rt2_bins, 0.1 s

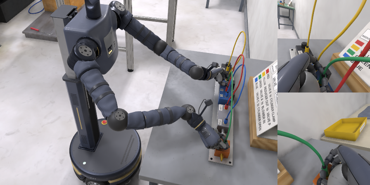R 758 -308 71, 75 24 -62, 37 -92 9, 3, tips 19 34 106, 18 58 108, 7 45 62, -11 43 56, -22 42 50. L 750 108 74, 79 -9 -60, -16 -98 -7, 2, tips 19 -34 106, 18 -58 108, 6 -45 63, -10 -43 56, -22 -42 50. Base. Camera 596 -1118 1057, -21 71 -68, 96 27 -1

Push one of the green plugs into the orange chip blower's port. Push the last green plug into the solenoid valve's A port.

0 128 128 126 127 132 128 255 128 128 128 128 128 128 128 128 128 128 128 128 128 128 128 128 128 126 129 133 128 255 128 128 128 128 128 128 128 128 128 128 128 128 128 128 128 128 128 128
